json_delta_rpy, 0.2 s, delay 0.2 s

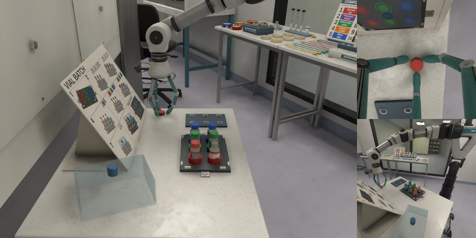R 436 -689 14, 0 0 -100, -79 -61 0, 34, tips 0 -23 199, 20 12 199, -20 12 199. Base. Camera 709 395 536, -27 -85 -45, -95 31 -1

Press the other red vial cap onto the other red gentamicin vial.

{"arm": {"grip": 0.14}}
